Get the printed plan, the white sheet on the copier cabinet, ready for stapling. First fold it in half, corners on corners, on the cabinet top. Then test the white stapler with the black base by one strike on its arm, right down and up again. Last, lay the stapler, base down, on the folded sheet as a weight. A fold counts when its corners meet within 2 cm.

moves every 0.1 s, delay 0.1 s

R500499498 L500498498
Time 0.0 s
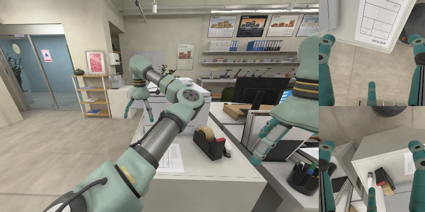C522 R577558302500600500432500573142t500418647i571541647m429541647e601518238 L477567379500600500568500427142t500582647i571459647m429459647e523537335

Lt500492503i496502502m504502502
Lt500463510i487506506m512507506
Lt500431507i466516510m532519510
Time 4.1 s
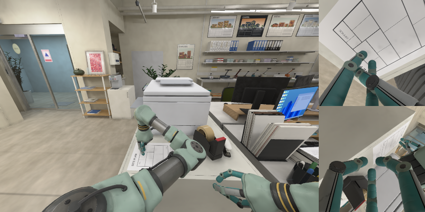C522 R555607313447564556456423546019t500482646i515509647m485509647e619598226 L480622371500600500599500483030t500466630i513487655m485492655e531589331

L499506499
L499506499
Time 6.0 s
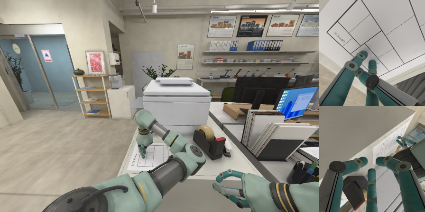C522 R554607313447564556456423546019t500482646i515509647m485509647e619598226 L480628371500600500599500483029t500466630i512488655m485493655e531593330

L473502500m502499500
L470502500m499497500
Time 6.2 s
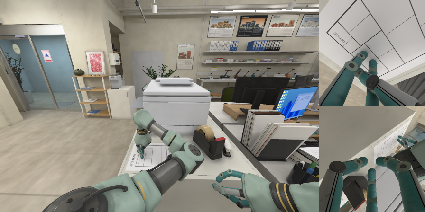C522 R554607313447564556456423546019t500482646i515509647m485509647e619598226 L477628371500600500599500483028t500466630i512489655m486494656e529593331

L469501500i501498501
R497499501 L469501500m499497500
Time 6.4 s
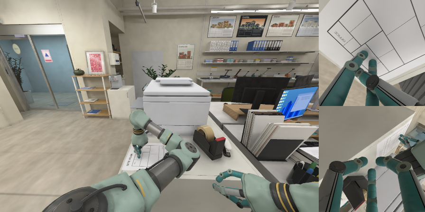C522 R554607313447564556456423546019t500482646i515509647m485509647e619598226 L472628372500600500599500483027t500466630i512490655m487494655e527593334

R489502509 L470501500i502496501m501499499
R479504519 L472500500i501495501m501501499
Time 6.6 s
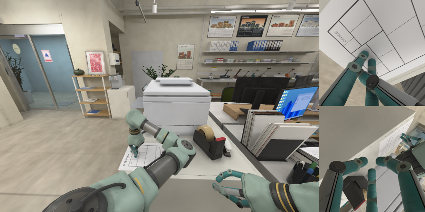C522 R554607313447564556456423546019t500482646i515509647m485509647e619598226 L467628372500600501599500483024t500466630i512490655m490494655e524592337

R470507528 L479490502i504493501m494498501
R466507532 L484480503499501498500i502495501
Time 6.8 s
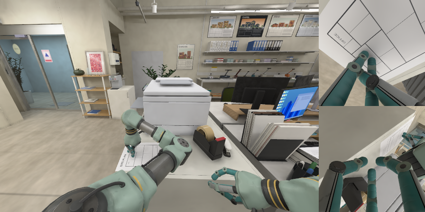C522 R550608317447564556456423546019t500482646i515509647m485509647e617598229 L462628372500600501599500483022t500466630i511489655m493496654e520592340

R464508533 L484479504499501492500
R464508532 L479485502499501486500i499502499
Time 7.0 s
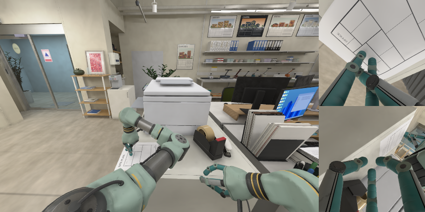C522 R545610323447564556456423546019t500482646i515509647m485509647e614599235 L460624372501600500599499483027t500466630i514485656m491496654e519589342

R464508531500501500500 L474493501500500481500
R464508532 L471497501500500479500
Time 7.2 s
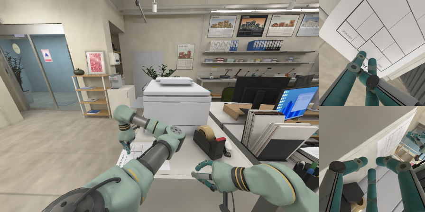C522 R538611329447564556456423546019t500482646i515509647m485509647e609600242 L456622373510599499598490482026t500466630i512486656m490495654e514581346

R464508533 L470499501500500479500
R465509533 L470500501499500479500i501500500
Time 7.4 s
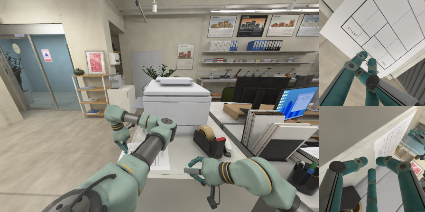C522 R532613334447564556456423547019t500482646i515509647m485509647e604600248 L452622373523597499596477483025t500466630i512487655m490495654e507574352

R465508532501501500500 L470500501500500479500
R467509531 L471500501500500479500
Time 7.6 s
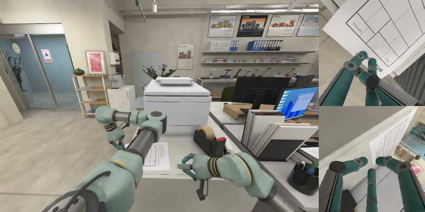C522 R527615340447564556456423547020t500482646i515509647m485509647e598601253 L447622374535594498592465483026t500466630i512487655m490495654e497567356

R470509527e469499523 L471500501500500479500
R475510523 L473503501500500480500
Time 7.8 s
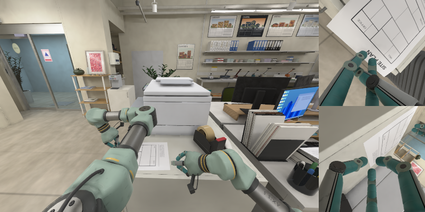C522 R521616346448564556456423547020t500482646i515509647m485509647e592601258 L443623374547588498587454483026t500466630i513487655m490495654e486562359

R481510518 L475511501500500481500
R483511516 L480522500500500482500
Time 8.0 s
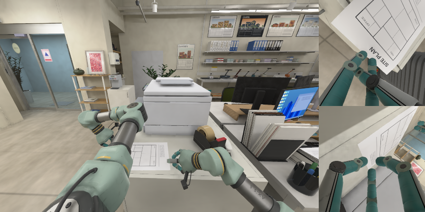C522 R517619350448564556456423547020t500482646i515509647m485509647e588601261 L439623375557582498581443483026t500466630i513487655m490495654e474558360

R485511514 L486529500500500486500
R486510513 L493529499500500490500
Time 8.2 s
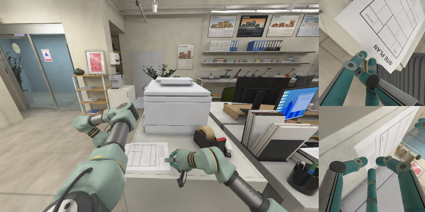C522 R514621353448564556456423547020t500482646i515509647m485509647e584602263 L435628375566575497574435483026t500466630i513487655m490495654e463559360

R491507508 L498519499500500495500
L500508498
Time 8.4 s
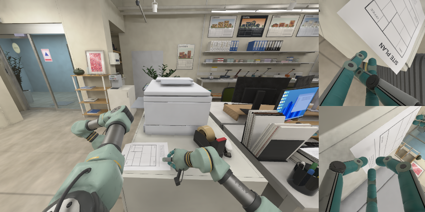C522 R512623356448564556456423547020t500482646i515509647m485509647e581602265 L435633375570571497570431483026t500466630i513487655m490495654e457562360

hold
R500498498 L500498498
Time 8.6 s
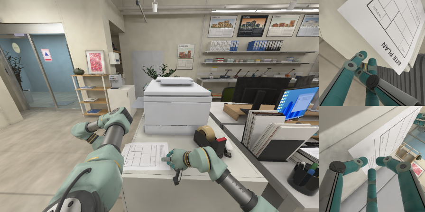C522 R511624356448564556456423547020t500482646i515509647m485509647e580603265 L435634375571570497569430483026t500466630i513487655m490495654e455564360

hold
hold
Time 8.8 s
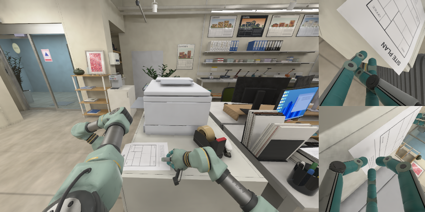C522 R511623356448564557456423547020t500482646i515509647m485509647e579603265 L434634375571571497569430483026t500466630i513487655m490495654e455564360

hold
hold
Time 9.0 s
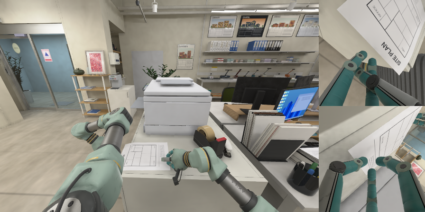C522 R511623356448564557456423547020t500482646i515509647m485509647e579603265 L434634375571571497569430483026t500466630i513487655m490495654e455565360

R500497498
hold
hold
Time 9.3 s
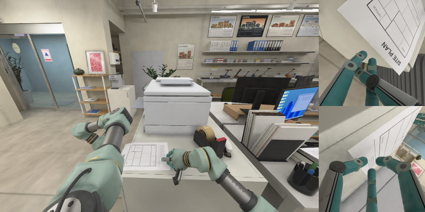C522 R511623356448564557456423547020t500482646i515509647m485509647e579603265 L434634375571571497569430483026t500466630i513487655m490495654e455565360

hold
R500503502 L502509496500497500500
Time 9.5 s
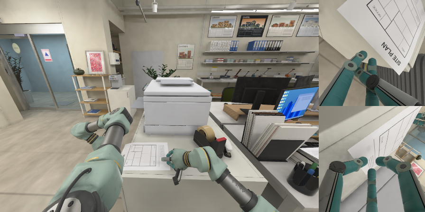C522 R511623356448564557456423547020t500482646i515509647m485509647e579603266 L434634375571571497569430483026t500466630i513487655m490495654e455564360

R499507504 L506518494500495500500e506515501
R499509505e492504503 L517518494500495500500e516515502
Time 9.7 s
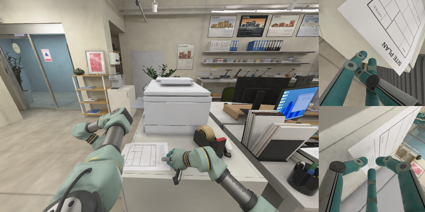C522 R511624357448564557456423547020t500482646i515509647m485509647e579603266 L435636375571571498570430484026t500466630i513487655m490495654e455565360

R498507504 L525506496
R499504502 L525488498
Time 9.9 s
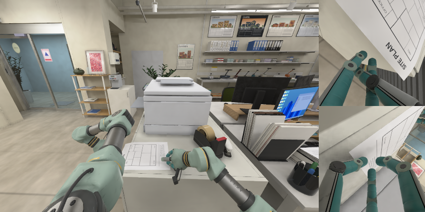C522 R511625358448564556456423547020t500482646i515509647m485509647e578603266 L438639374571571501570430487026t500466630i513487655m490495654e457567360

R500504500 L518475498
L508467498
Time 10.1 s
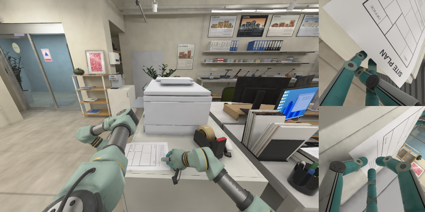C522 R511626358448564556457423547020t500482646i515509647m485509647e577603266 L442637374571571501570430487026t500466630i513487655m490495654e462566361

L505463499
L508463499
